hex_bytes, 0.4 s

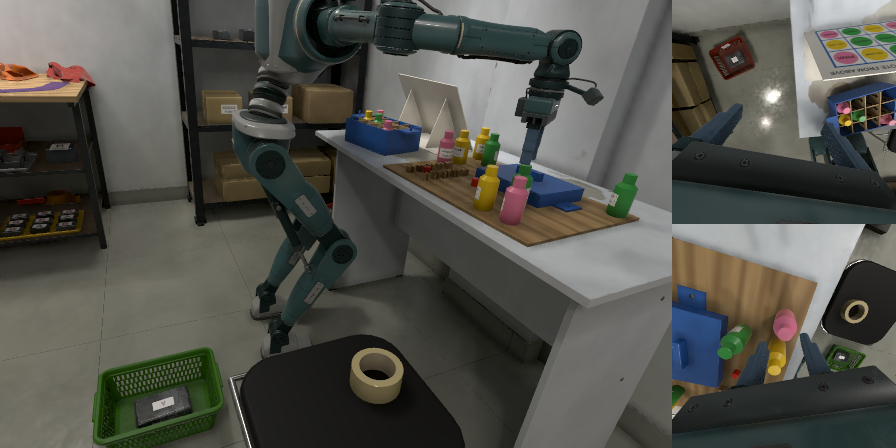R 419 209 828, 1 100 0, -57 0 -82, 44. L 202 11 1810, 1 100 0, 9 0 -100, 110. Base. Camera 1119, 3 43 90, 100 -7 0

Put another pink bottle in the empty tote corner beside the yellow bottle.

7D280EA007FC7E4800A06800800800800800800000800800800
